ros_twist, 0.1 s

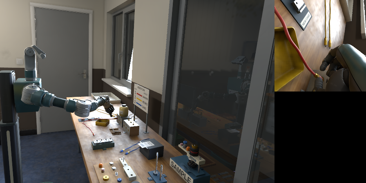R 667 42 66, 49 -9 -87, 13 99 -3, 7, tips 17 31 107, 18 62 108, 7 43 74, -10 41 65, -22 39 60. Base. Camera 191 -1568 653, 40 90 -20, 92 -39 5

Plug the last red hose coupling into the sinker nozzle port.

twist: {linear: {x: -0.138, y: -0.131, z: -0.015}, angular: {x: 0.87, y: -0.27, z: -0.77}}
gripper: {position: 0.007}
thumb: {thumb_x: 0.000, thumb_y: 0.000, thumb_z: 0.000}
index: {index_x: 0.000, index_y: 0.000, index_z: 0.000}
middle: {middle_x: 0.000, middle_y: 0.000, middle_z: 0.000}
ring: {ring_x: 0.000, ring_y: 0.000, ring_z: 0.000}
little: {little_x: 0.000, little_y: 0.000, little_z: 0.000}
cmd_vel: {linear: {x: 0.000, y: 0.000}, angular: {z: 0.00}}
